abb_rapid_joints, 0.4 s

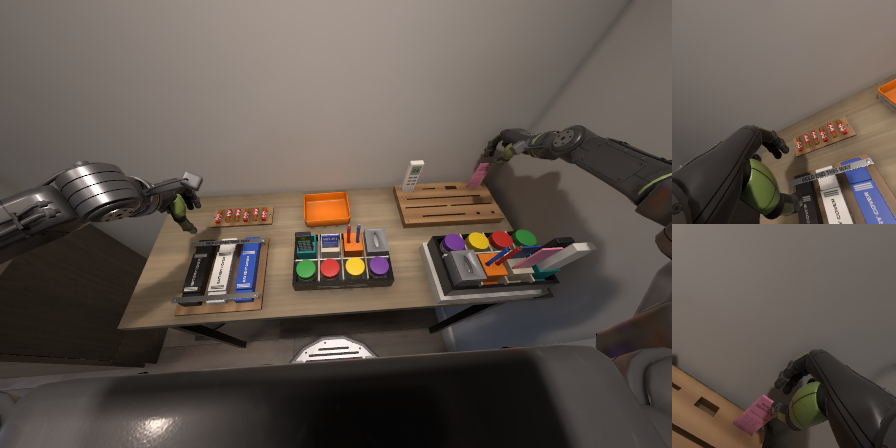R joints 80 63 -97 55 117 -23 -26, 634 -529 157, 28 2 -96, 96 3 28, 16, tips 15 31 125, 24 62 126, 6 62 126, -10 40 66, -21 39 59. L joints 73 77 -78 131 49 -77 73, 422 311 202, 0 1 -100, -97 -25 0, 57, tips 15 -10 124, 24 -83 126, 7 -83 125, -10 -41 66, -22 -39 60. Torso joints 467. Base. Head -3 56. Camera 94 -5 624, 56 -3 -83, -6 -100 0
T_ROB_R: MoveAbsJ [79.9,62.5,-96.9,55.0,117.2,-23.1,-26.1], vmax, fine, tool0;
T_ROB_R: g_MoveTo 15.9;
T_ROB_R: Set_thumb [14.6,31.2,124.5];
T_ROB_R: Set_index [23.8,62.1,125.7];
T_ROB_R: Set_middle [5.8,62.0,125.8];
T_ROB_R: Set_ring [-9.9,40.4,65.8];
T_ROB_R: Set_little [-21.1,38.6,59.3];
T_ROB_L: MoveAbsJ [73.3,77.1,-77.9,131.5,49.2,-76.9,72.9], vmax, fine, tool0;
T_ROB_L: g_MoveTo 57.4;
T_ROB_L: Set_thumb [14.9,-10.4,124.4];
T_ROB_L: Set_index [23.6,-82.9,125.6];
T_ROB_L: Set_middle [6.6,-82.7,125.2];
T_ROB_L: Set_ring [-10.2,-40.5,66.5];
T_ROB_L: Set_little [-21.7,-38.7,59.9];
Set_torso [467.2];
Set_base [0.0,0.0,0.0];
Set_head [-3.4,55.7];

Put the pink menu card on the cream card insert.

T_ROB_R: MoveAbsJ [77.8,62.2,-96.5,54.8,117.3,-20.3,-25.9], vmax, fine, tool0;
T_ROB_R: Set_thumb [14.7,30.9,124.5];
T_ROB_R: Set_index [23.3,61.4,125.7];
T_ROB_R: Set_middle [5.5,61.7,125.8];
T_ROB_R: Set_ring [-9.9,40.6,65.9];
T_ROB_R: Set_little [-20.8,38.6,59.3];
T_ROB_L: MoveAbsJ [73.3,77.1,-77.9,131.4,49.2,-76.9,72.9], vmax, fine, tool0;
T_ROB_L: Set_thumb [14.9,-10.6,124.4];
T_ROB_L: Set_index [23.6,-83.0,125.6];
T_ROB_L: Set_middle [6.6,-82.9,125.2];
T_ROB_L: Set_little [-21.4,-38.6,59.9];
